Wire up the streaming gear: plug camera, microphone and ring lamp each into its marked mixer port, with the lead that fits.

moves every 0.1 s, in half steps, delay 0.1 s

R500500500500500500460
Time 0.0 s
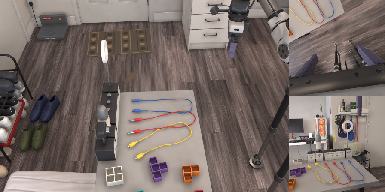C546 R573673479500600500520500598110e608640558

R489506498500500502460
R471518497501498506460
R446532495502496510500
R428544492500494514500
R413552491501494518460
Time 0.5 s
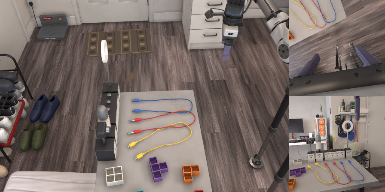C546 R565678478495600500518501598092e605642558

R403556490501494520460e463516488
R399558489504494522470
R399558489504494522500
R399560489502494522500
R397560489502494522500
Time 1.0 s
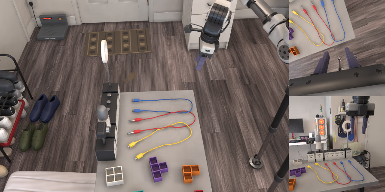C546 R537694475477597502512501599040e592648554

R399558489502492522500
R398558487502492522500
R398558487502494522500
R399558489501494520500
R403558490501494520500
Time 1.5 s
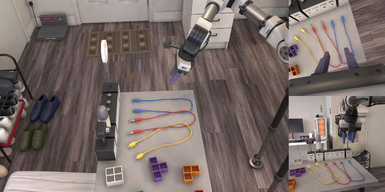C546 R513708472461592502507500600040e583654550

R409562489502492522500
R421572491501494518500
R438586492
R452592494
R465586496e477552484
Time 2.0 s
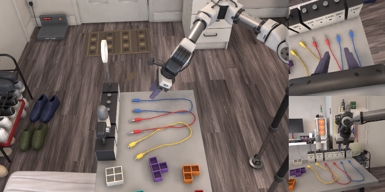C546 R493727470450587502503500600040e574665544

R475568498e484548489
R486546498
R492526499
hold
hold
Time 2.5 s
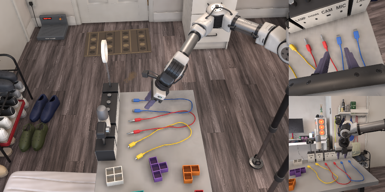C546 R488741470450587501503500600040e570675541

hold
R489508506500500500488
R475518510
R466530514
R462536515500502500500
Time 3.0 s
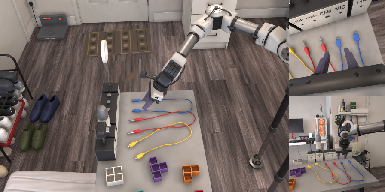C546 R484744471450587501503500600035e569677540

R465542510
R472546505
R482538501
R488528502
R494514501
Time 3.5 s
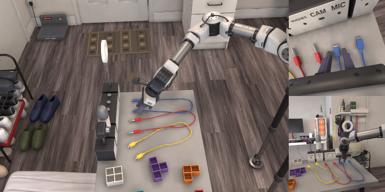C546 R478754473450587502504500600028e566683537

R498506498
hold
R500502500
R500502500500500500472
hold
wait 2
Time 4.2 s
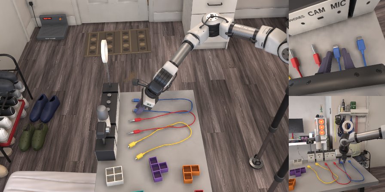C546 R477755473450587502504500600022e566683537

hold
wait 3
R496486499
R489472498500498500500
R476458492500496500500
R463456488500494500500
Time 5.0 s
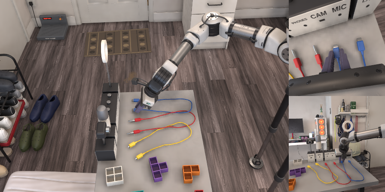C546 R476752473450587502503500600016e566682536

R453468486500494500500
R449486487
R458498491500498502500
R473502497
R488502500
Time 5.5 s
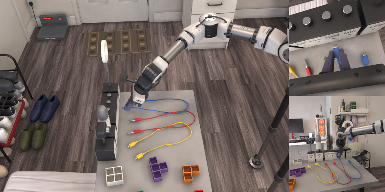C546 R466746469450587500499500600016e561679529

hold
hold
hold
hold
R496500501
R494500499
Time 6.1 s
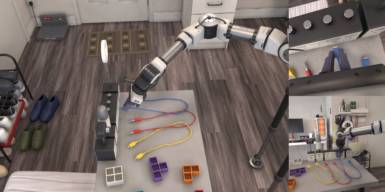C546 R464746470450586500499500600016e561680528

R492500499
R492498499
R492498499
R492500499
R490500500
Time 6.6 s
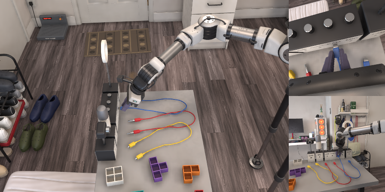C546 R462746469450586500499500600016e560680527

R488500500
R486500500
R484502501
R482502501
R480502501
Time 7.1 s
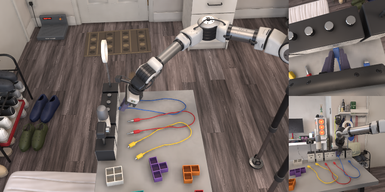C546 R460746469451587500499500600016e559680525

hold
hold
R496502501
R502502502
R504502501
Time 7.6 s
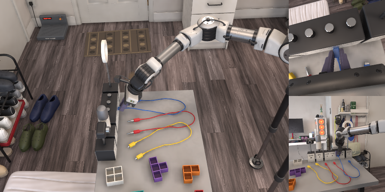C546 R460746469450586500499500600016e559680525

hold
R504500499500500498500
hold
hold
R502500500500500498515
hold
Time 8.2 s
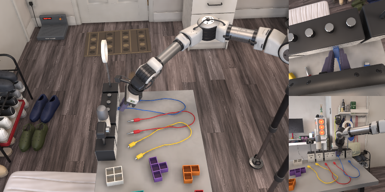C546 R460746469449586499499500600016e559680525

hold
R500500500
hold
hold
hold
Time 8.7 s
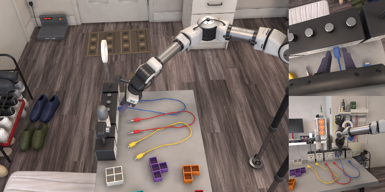C546 R460746469450587499499500600031e559680525

hold
R508486501
R518470497500500500509
R530460485500498500500e511484518
R541462469500494500500e509484515
R548476449500484500500
R552490434500476500500
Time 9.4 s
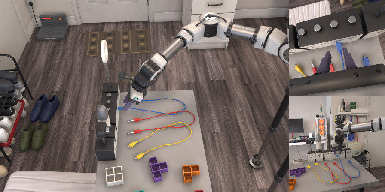C546 R467738465450587498496500600040e561676529

R552504428500472500500
R551508430500476500500
R544514438500486500500
R537516447500494500500
R528514463
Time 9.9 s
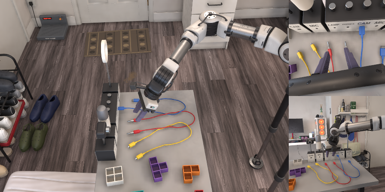C546 R479739449451586489478500598040e560676528

R518510477
R508506488
hold
hold
hold
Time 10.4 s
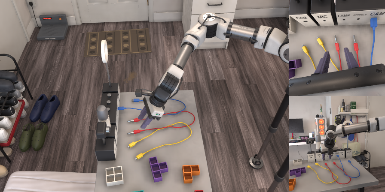C546 R483742443451586489477500597040e559677525

R494516499500500500484
R486534498
R479550496500502498500
R477552494
R481544495
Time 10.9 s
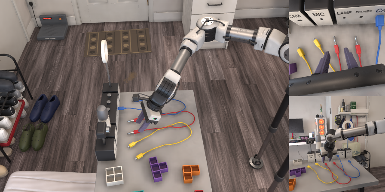C546 R479751442452587489478500598024e557682522

R485532496
R493518497
R498508500
hold
hold
R500502500500500500476
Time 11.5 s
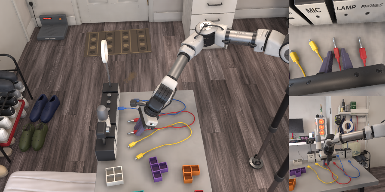C546 R477755442452587489478500598024e557684520

hold
hold
hold
R500502498
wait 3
R498486502500502500500
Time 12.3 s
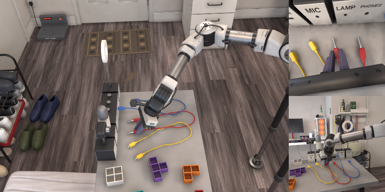C546 R477755442451587489478500598012e557684520

R497468509
R497446517500506500500
R497434527500508500500e508472521
R493440552500512500500
R489456579500514500500
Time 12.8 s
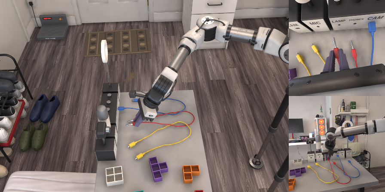C546 R476744446451587491482500598012e558679523

R486476598500514500500
R487492602500514500500
R487504600500514500500
R486510594500514500500
R482522572500510500500
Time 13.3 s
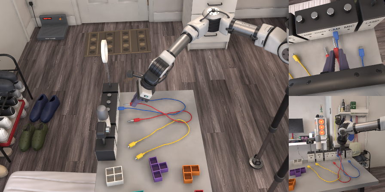C546 R473740474450587498497500600012e567676537

R480534546
R484534523
R489526508
hold
R498504500
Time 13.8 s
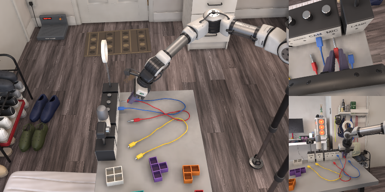C546 R469747480450587499498500600012e567679538

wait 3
R498498500
R496498501
R492498501
R492500501
R492500499
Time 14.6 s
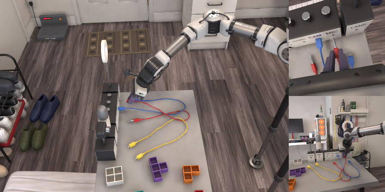C546 R468747481450587499499500600012e566679537

R492500499
R492500499
R490500500
R488500500
R488498500
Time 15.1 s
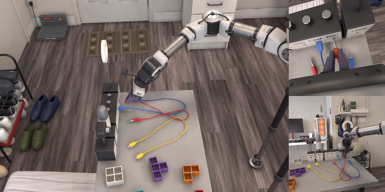C546 R466747481450587499499500600012e566680536

R490500500
R490500500
R488500500
R486500498500500502500
R486500498
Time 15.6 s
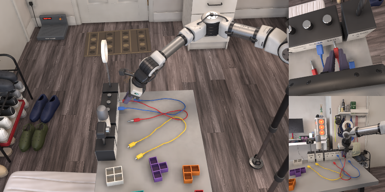C546 R463747481451587499499500600012e564680533

R486500500
R486500500
R482500499500500502500
R480500499
R478500500
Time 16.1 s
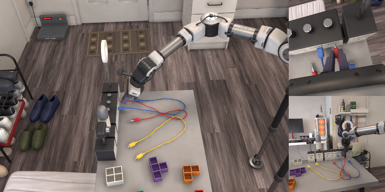C546 R462747481451587500499500600012e563680532

R482500499
R484500499
R486500500
hold
hold
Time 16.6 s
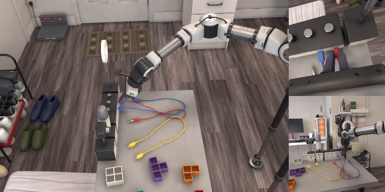C546 R459747480451587500499500600012e562681530

R496500501
R502500500
R504500499
hold
hold
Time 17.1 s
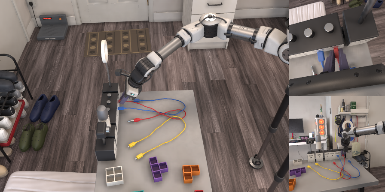C546 R459747480450587500499500600012e562680531

R502500500500500500515
hold
R500500500
hold
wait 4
R510482498
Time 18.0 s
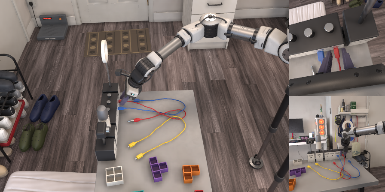C546 R459747480450587500499500600027e562680531

R517464495500498500513e509486515
R525454477500496500500
R529460456500490500500
R528476436500478500500
R524492425500466498500
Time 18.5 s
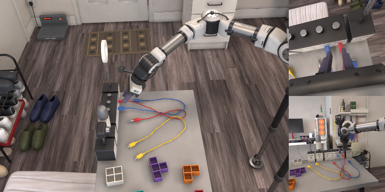C546 R464739476450586498495500600027e564677533

R523500409500462500500
R525502396500460500500
R528502394500460500500
R526502402500460500500
R523502419498464500500
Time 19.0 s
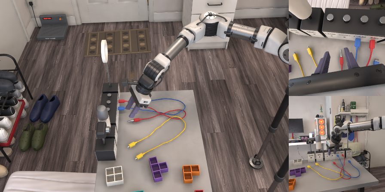C546 R471738449454587480460500592040e559677526

R519504432498470498500
R517510434500482500500
R517514432
R515516445
R510512464
